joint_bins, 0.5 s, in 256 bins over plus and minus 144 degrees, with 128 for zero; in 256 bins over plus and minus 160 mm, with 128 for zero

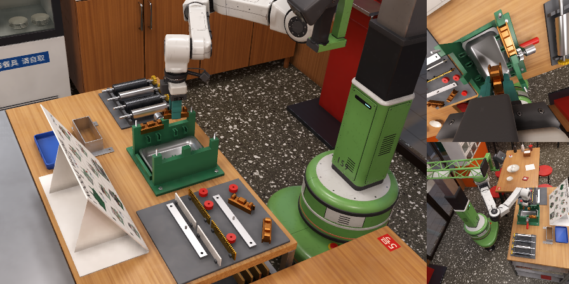R joints 66 87 -97 132 83 -87 80, 739 -61 1003, 0 0 -100, -22 -98 0, 25. Torso joints 471. Base. Camera 1322 1177 1953, -40 -68 -61, -88 46 6

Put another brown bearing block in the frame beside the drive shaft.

136 127 123 130 124 130 113 0 128 128 128 128
